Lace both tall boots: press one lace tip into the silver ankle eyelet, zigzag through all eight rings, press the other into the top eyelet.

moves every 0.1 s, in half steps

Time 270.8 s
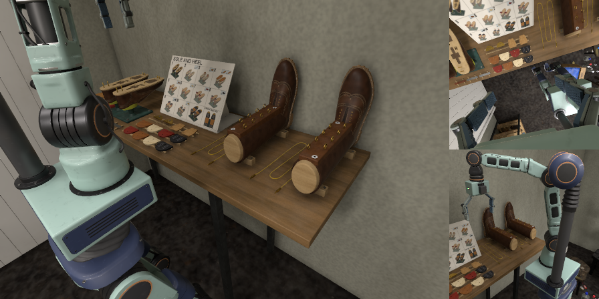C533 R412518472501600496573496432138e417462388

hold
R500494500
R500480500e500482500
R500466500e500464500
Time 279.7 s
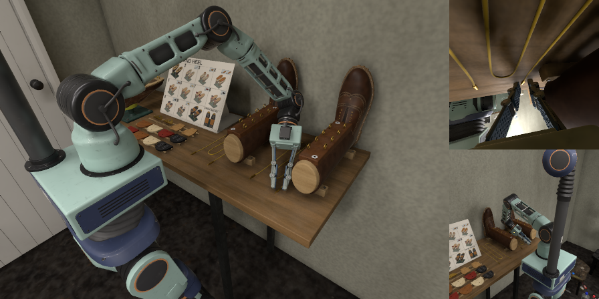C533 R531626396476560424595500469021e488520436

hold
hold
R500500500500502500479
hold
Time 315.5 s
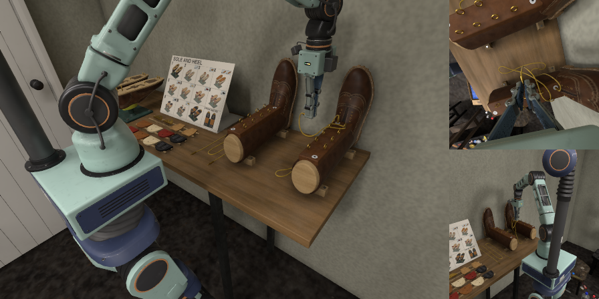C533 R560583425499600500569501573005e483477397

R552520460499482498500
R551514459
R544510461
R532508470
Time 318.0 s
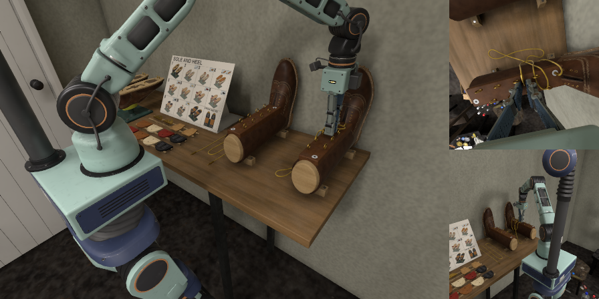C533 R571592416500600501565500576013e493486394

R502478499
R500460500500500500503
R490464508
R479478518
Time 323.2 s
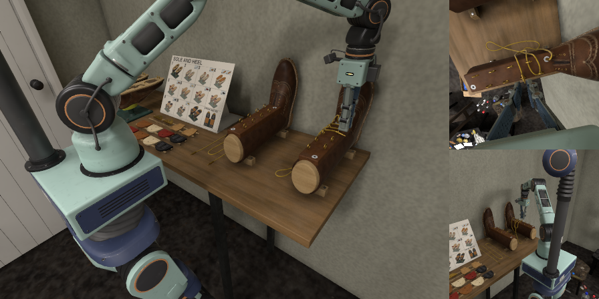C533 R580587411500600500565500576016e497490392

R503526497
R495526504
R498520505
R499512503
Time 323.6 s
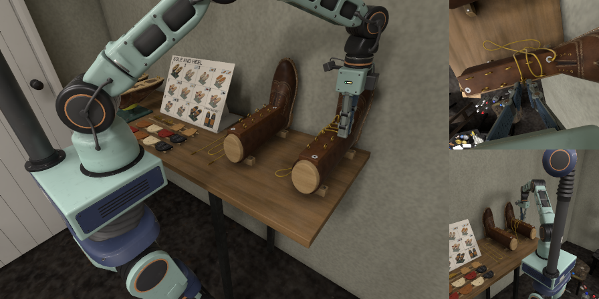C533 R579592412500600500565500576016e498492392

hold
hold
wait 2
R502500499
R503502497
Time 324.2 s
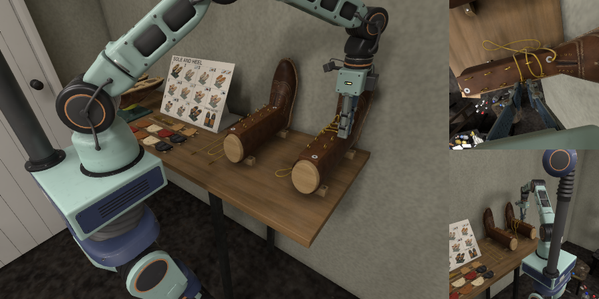C533 R580592412500600500565500576016e498492392

hold
R500500500500500500484
hold
hold
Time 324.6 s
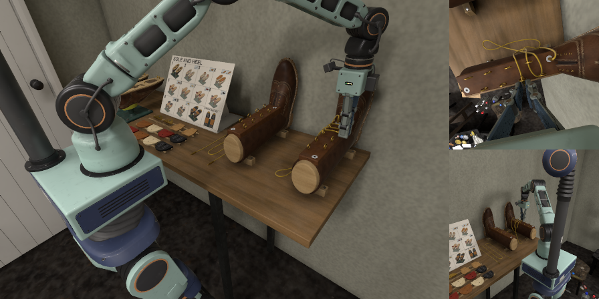C533 R580592411500600500565500576006e498492392

hold
hold
hold
R501500497
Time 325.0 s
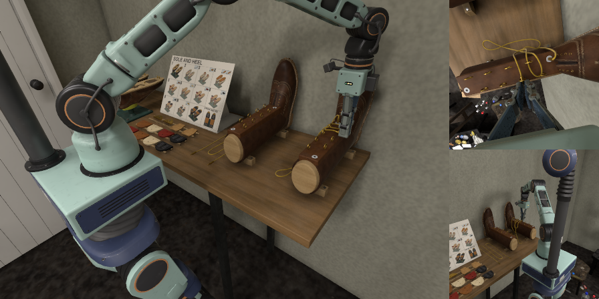C533 R580592411500600500565500576006e498492392

R509496490
R519492483500502500500
R527484469502510499500
R530472453503524497500
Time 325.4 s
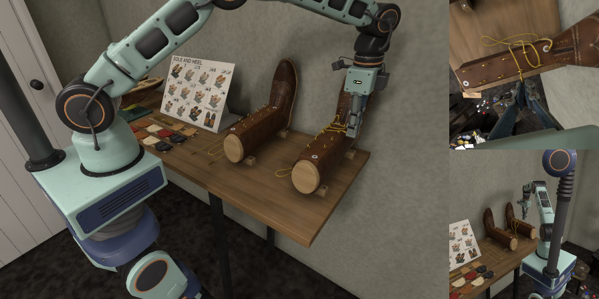C533 R584589406500600501570499572006e500494390

R523454434508550493500
R515442423511574490500
R512434415511586488500e466450476
R512434413511588488500
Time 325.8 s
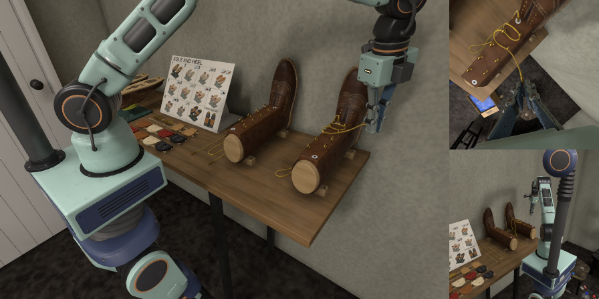C533 R588577389510599505597489524006e496487384

R514434414511588488500
R512434413511588490500
R510436416511586490500
R511442422509580490500
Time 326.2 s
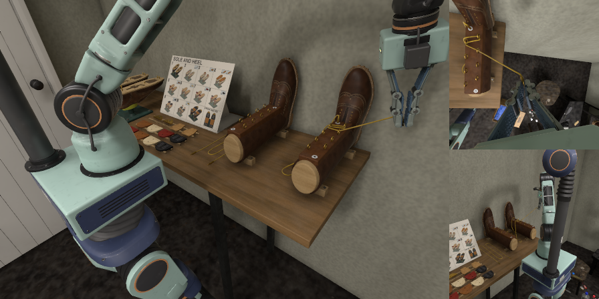C533 R591563371522598503589481458006e490479380

R508454440507564491500
R505472466504546494500
R500494494504540499500
R495512517506542504500
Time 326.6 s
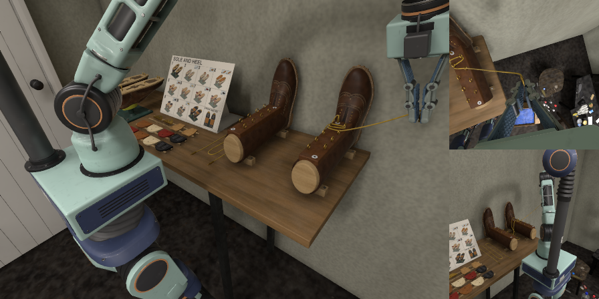C533 R591558365525597498567481428006e488477380

R489532542507556508500
R483546561510576511500
R479552573512586511500
R479552573512588511500
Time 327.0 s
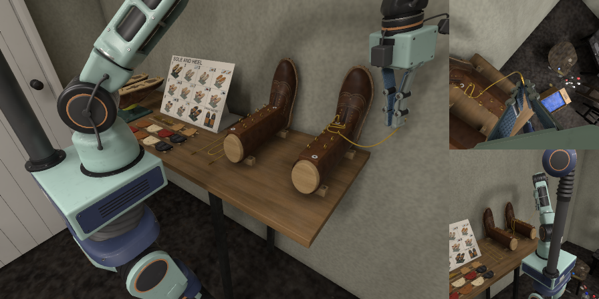C533 R588568378515599494518491402006e490481390

R477554574515590512500e519538555
R479554573515588512500
R477554574515590512500
R474548571512584511500
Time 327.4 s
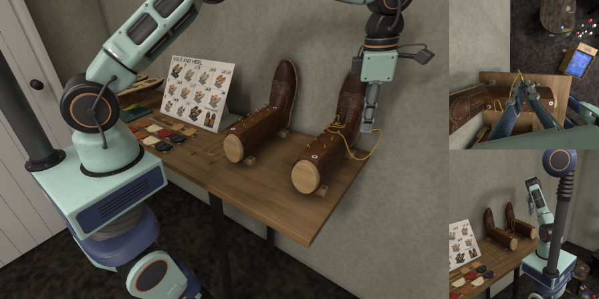C533 R582579394503600497453499412006e494490401

R468538564509560507500
R459528559506534504500
R452518551
R450512545
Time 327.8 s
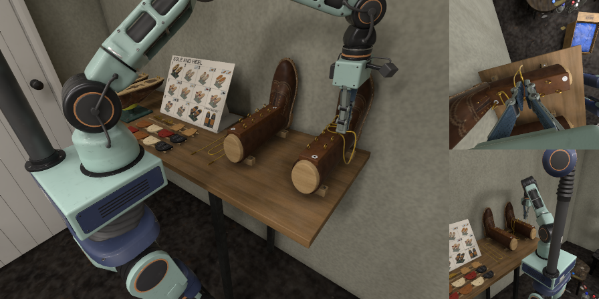C533 R573585406500600500435500424006e490489408

R460508536
R474506524501500502500
R489504510
hold
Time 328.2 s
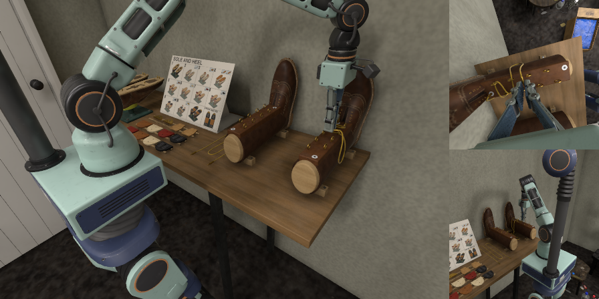C533 R568586411500600500435500424006e485485411

hold
R500500500
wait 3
R500510500
R499520498499502498500
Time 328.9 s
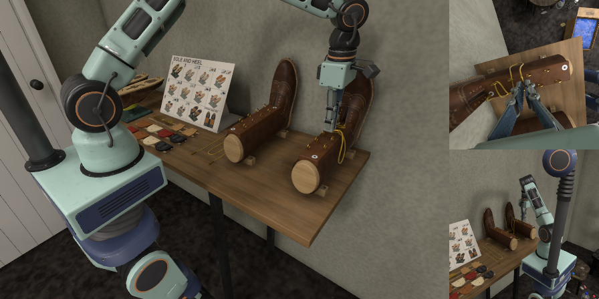C533 R568586411500600500435500424006e485486411

R501526497
R502522499
R502514499
R499506498500500500510
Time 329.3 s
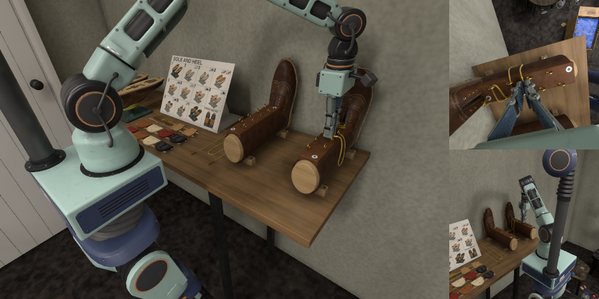C533 R568591411500600500434500425006e486487412

R497502499500500500507
R500500500
hold
R500496500
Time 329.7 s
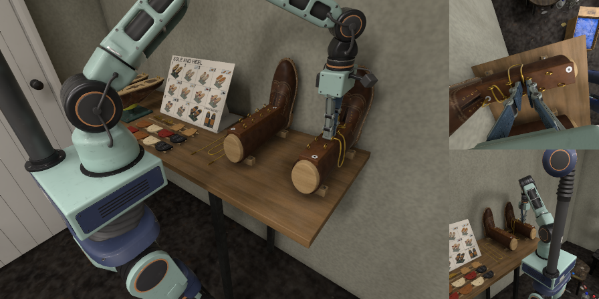C533 R568592410501600500434500425013e486487412

R498478501
R498460501500500500503
R508462493
R519476483
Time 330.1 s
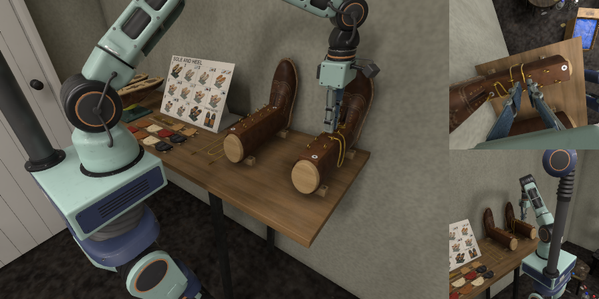C533 R569585410501600500434501425016e485485411

R530498472
R532512472
R519526483
R504536499
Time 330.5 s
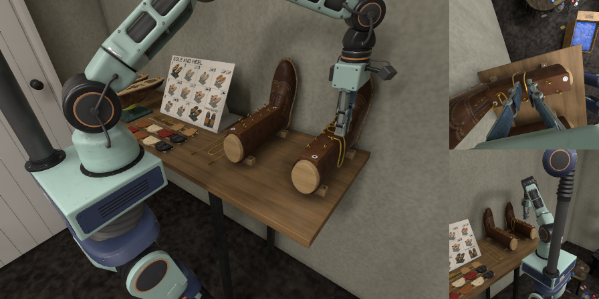C533 R574587405500600500434500425016e490489408

R496532506
R497522503
R498512501e499506509
hold
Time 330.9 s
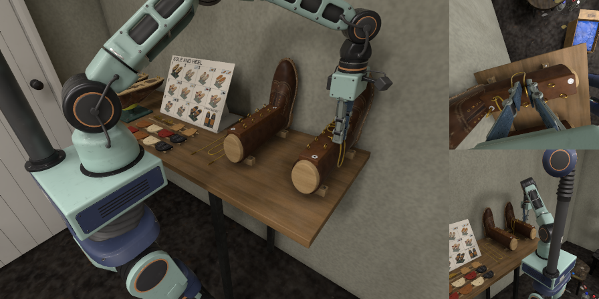C533 R574592405500600500434500425016e491491409

hold
hold
hold
R500502500500500500484
hold
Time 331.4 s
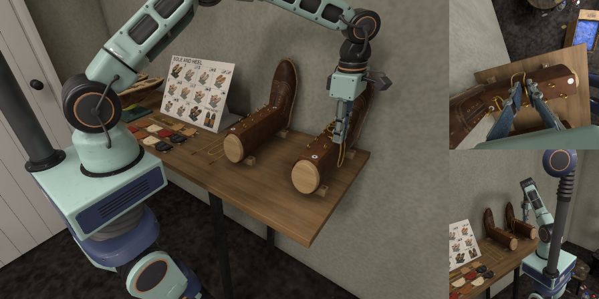C533 R574592405500600500434500425014e491491410

hold
hold
hold
hold
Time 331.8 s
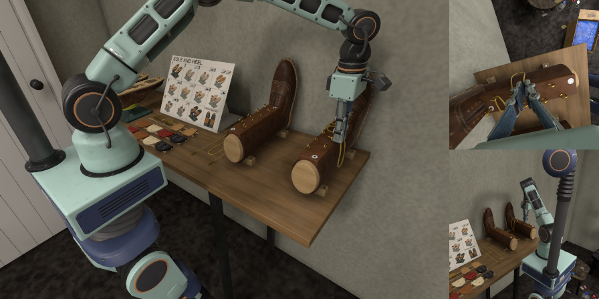C533 R574593405500600500434500425006e491491410

R501496502496500495500
R502490506490500489500
R501482510483500483500
R501478510479500478500
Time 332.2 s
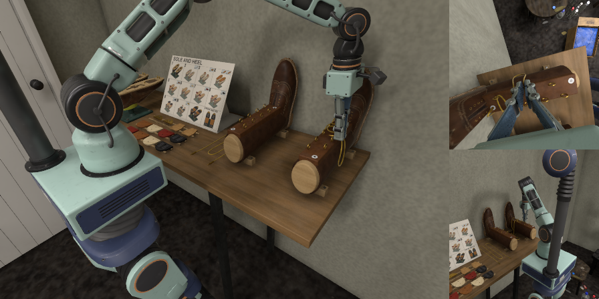C533 R574591407508599493434500425006e486488414

R498482511482500479500
R492490513486500486500
R486500515493500492500
R484504516
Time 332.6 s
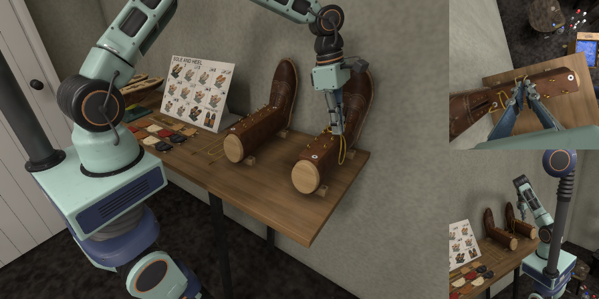C533 R572588409520597483434501424006e477485421

R482506515
R482508515
R487508511505500507500
R492508507515500518500
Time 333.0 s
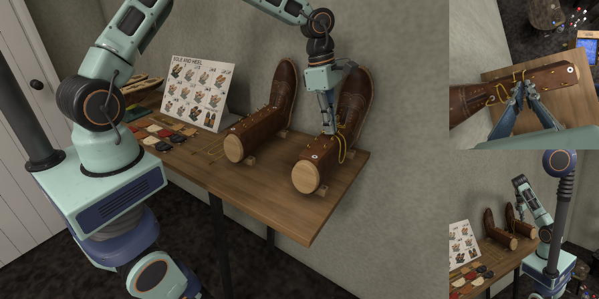C533 R569590413519597484434500424006e475484422

R495508504521500524500
R498506501520500521500
R499504503514500514500
R499502503
